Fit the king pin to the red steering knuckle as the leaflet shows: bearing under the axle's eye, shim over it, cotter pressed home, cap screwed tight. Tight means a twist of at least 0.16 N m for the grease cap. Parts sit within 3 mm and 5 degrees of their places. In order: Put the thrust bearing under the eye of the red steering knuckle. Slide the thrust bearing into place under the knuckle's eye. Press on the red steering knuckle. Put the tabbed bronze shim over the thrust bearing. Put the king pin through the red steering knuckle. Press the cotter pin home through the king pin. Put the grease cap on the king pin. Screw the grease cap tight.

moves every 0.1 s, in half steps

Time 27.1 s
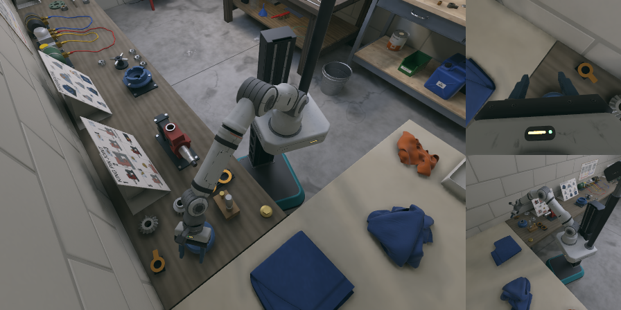C557 R455731291489582444402501521060e514636388

R377538538500480500500
R379542542499478502500
R384552546499478502500
R391560547500476500500
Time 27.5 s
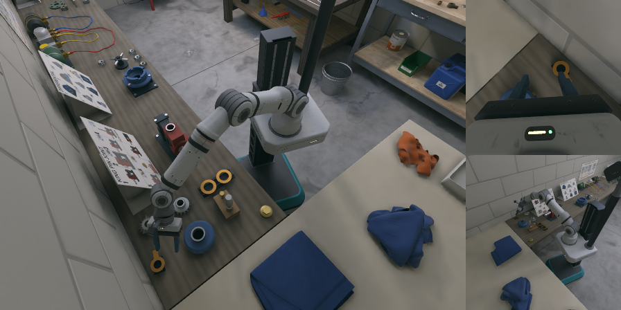C557 R431740301497582442400500505060e497649390

R402566543500476500500
R416566539500478500500
R439554530499482502500
R459540521500488503500
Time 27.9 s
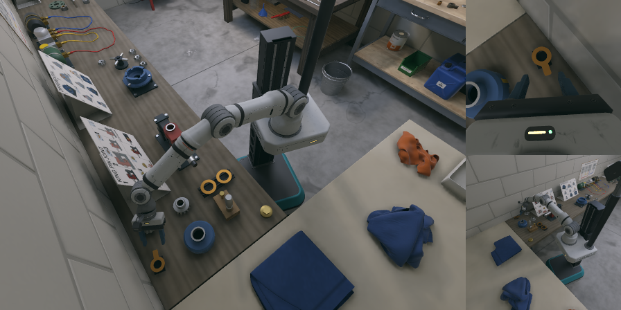C557 R416752308506582443401500490060e483668393

R481520510502494501500
R493506505500498500500
hold
R500498500
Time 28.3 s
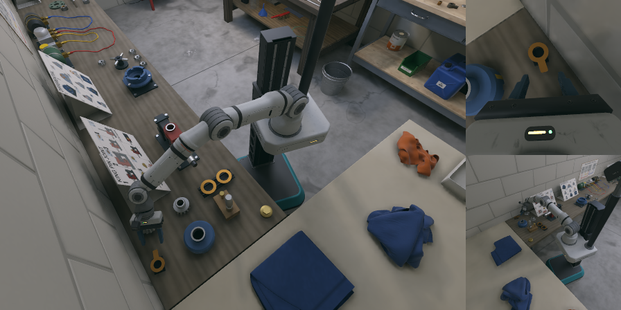C557 R414754309507582443401500488060e481673393

hold
hold
hold
R500498497
hold
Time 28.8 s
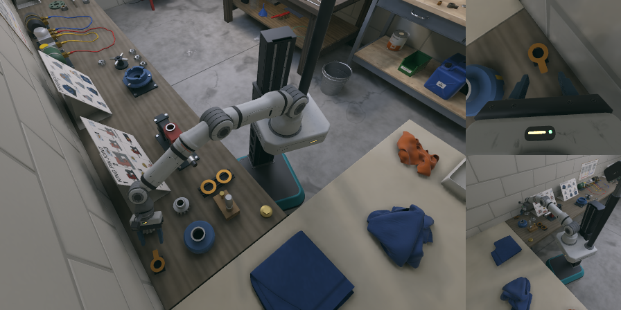C557 R414754309507582443401500488060e481673393

R501500498
hold
hold
R509520489500498500500
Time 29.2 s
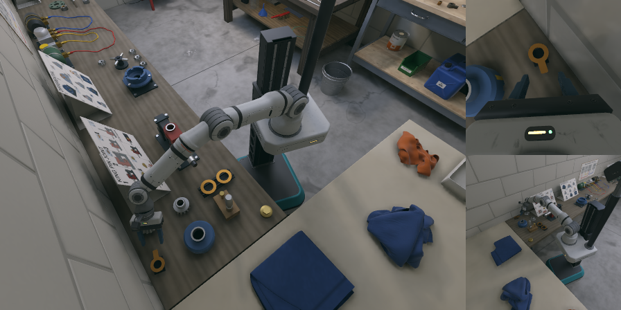C557 R414754309507582443401500488060e481673393

R517540480500496500496
R518546476
R511536481
R507528482
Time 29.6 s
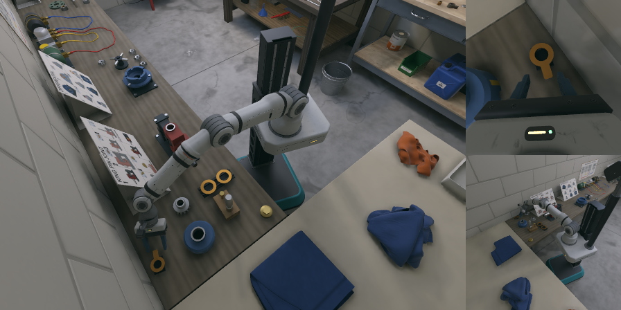C557 R417762304508582443401500487056e481678390

R506526484
R502514488
R500504497
hold
R500500500500500500460
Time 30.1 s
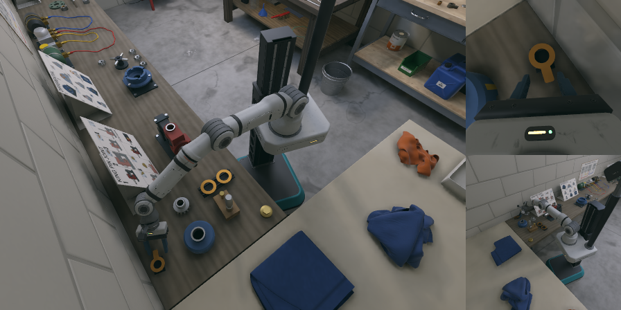C557 R417765302508582443401500487056e481682389

R500500500500500500460
R500500500500500500460
R500498500500500500460
hold
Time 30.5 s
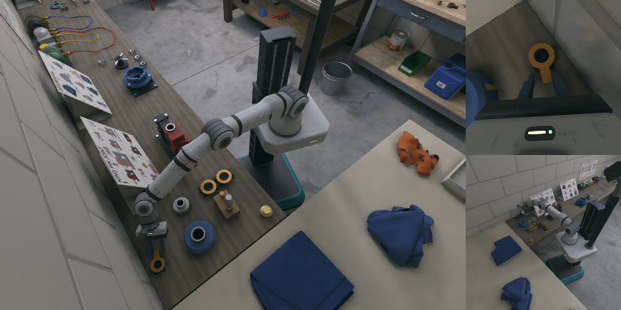C557 R417765302508582443401500487032e481682388

hold
hold
hold
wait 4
R499500502
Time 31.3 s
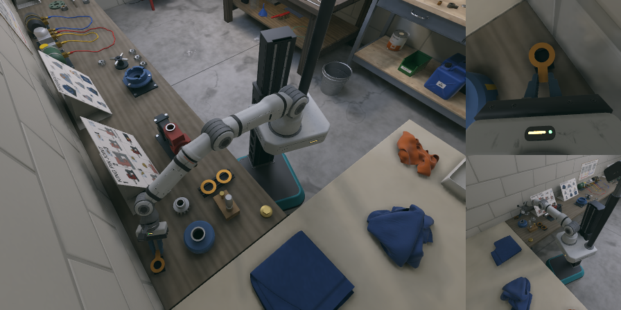C557 R417765302508582443401500487019e481682388

hold
hold
hold
R502472507
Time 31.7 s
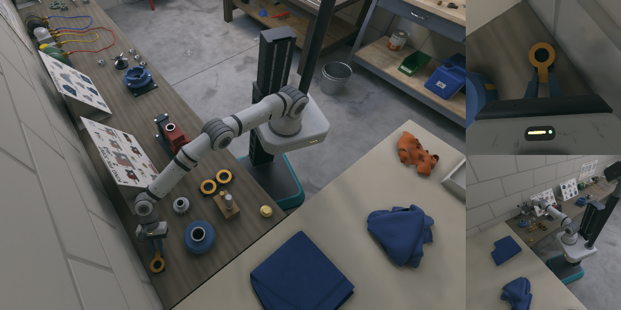C557 R417765303508582443401500487019e481682389

R506444518
R513418547500502500500
R526414576500504500500
R535414596500506500500
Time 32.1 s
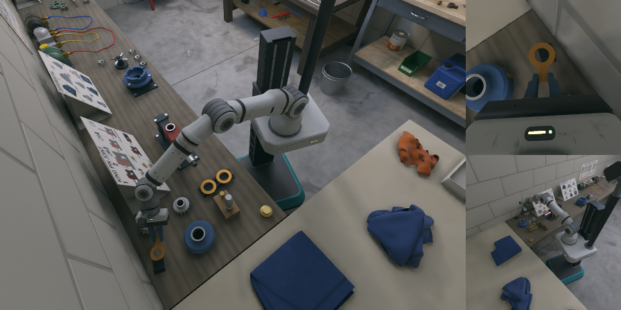C557 R421749313506582443401499489019e484663394

R544422604501508498500
R546434608501508498500
R550442612501510498500
R553448614501512498500
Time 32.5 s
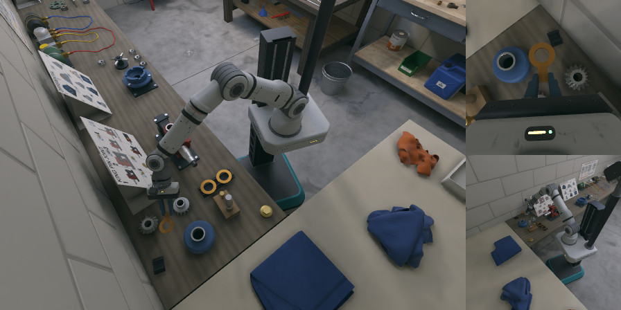C557 R431736335502582442400500496019e493638407

R558456615501514498500
R556464617501514498500
R557470620500516500500
R555476621502516501500
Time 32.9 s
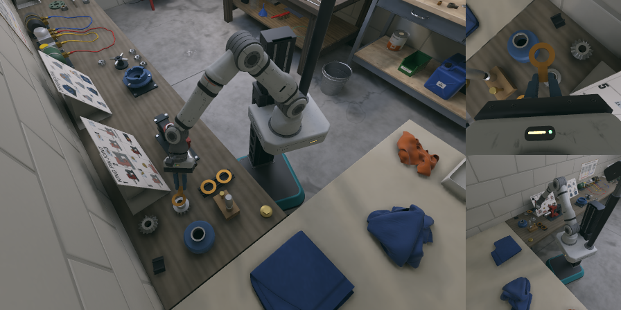C557 R443729359496582442400500507019e506620422

R557480623503518500500
R554486623501520498500
R551490623501522498500
R549494626501522498500
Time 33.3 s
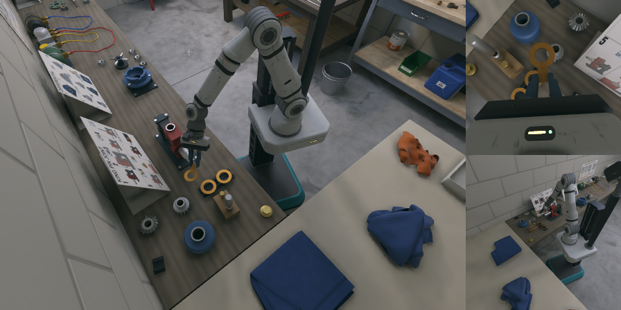C557 R455726384488582444402500521019e519610435

R546496626501524498500
R538502630500528500500
R531506632500530500500
R519510633501532498500
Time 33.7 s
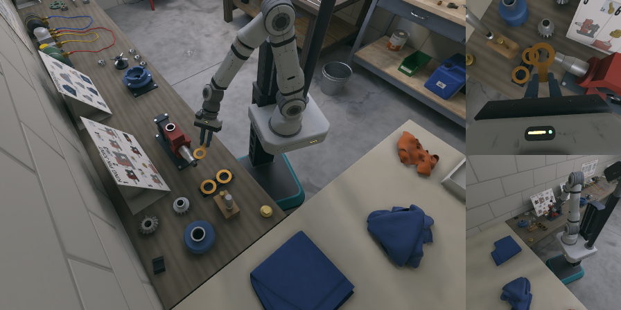C557 R463726411477582447408500540019e531605446

R507514636501536498500
R485518633503542500500
R464520631503546500500
R441522612501548498500
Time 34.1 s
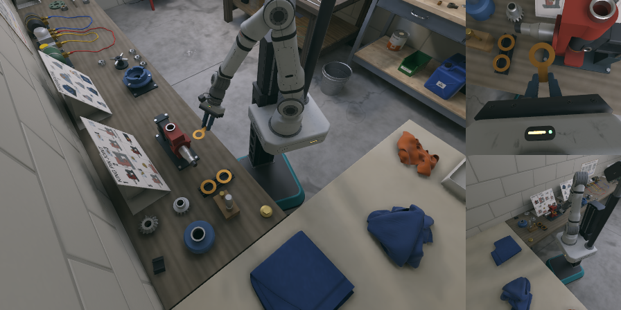C557 R460730437463582457424500565019e533604453

R425520591500544500500
R428516562502534501500
R446510541502524501500
R471504520
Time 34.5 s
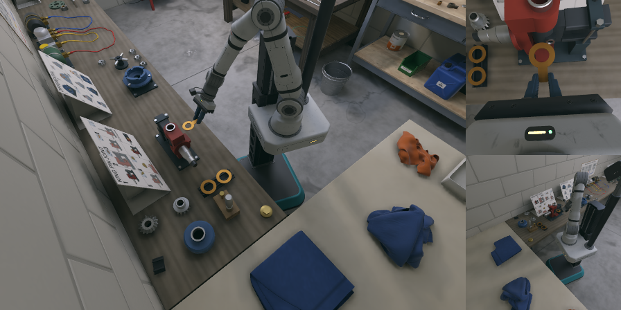C557 R448733449455582466440500580019e525607457

hold
R497500500500502500500
hold
hold
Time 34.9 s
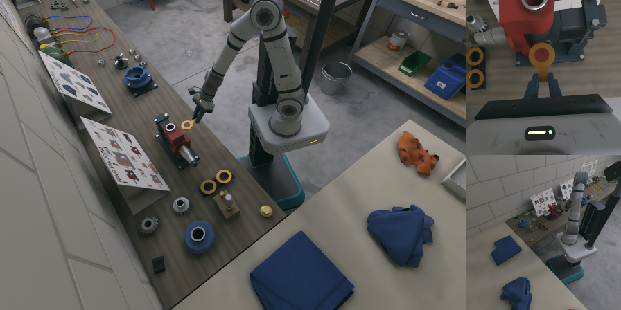C557 R447733450454582466441500581019e524607457

R491500492
R483502483
R477504478500498503500
R478502482
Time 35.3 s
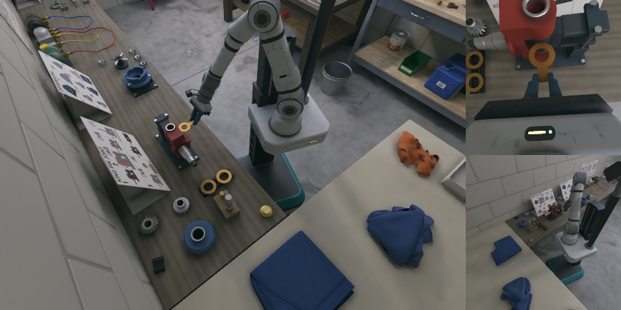C557 R443733446454582466440499580019e522608457

R488496490
R495494496
R492494494
R489496491
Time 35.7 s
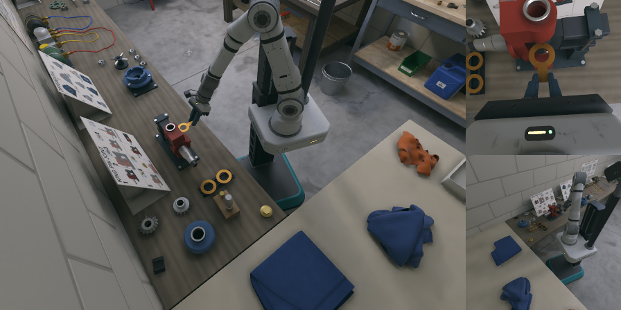C557 R443733446454583467440499580019e522608456

hold
hold
R494498495
R498500499
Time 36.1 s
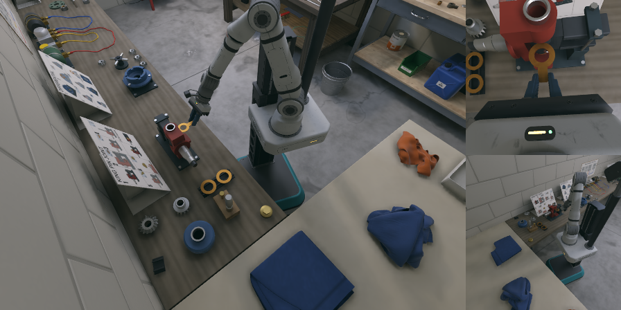C557 R443733446454582467440499580019e522608456

R505500504
R508500506
R508500506
hold
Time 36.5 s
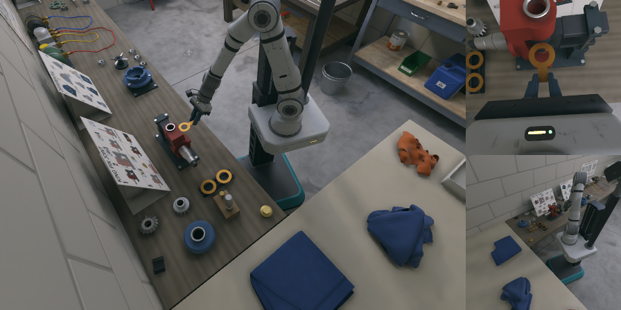C557 R444733447454582466440499580019e522608457

hold
R501500498
hold
hold
R492500494
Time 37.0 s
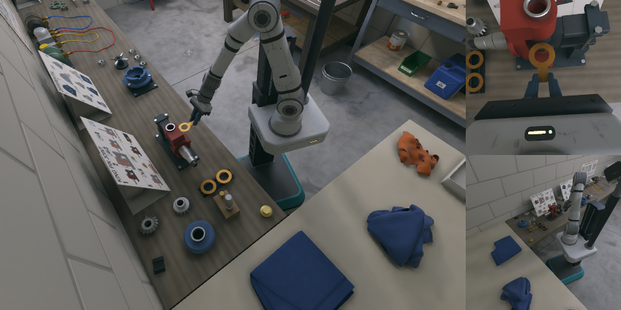C557 R444733447454582466440499580019e522608457

R485500490498500499500
R488498490
R492494494
R489494491
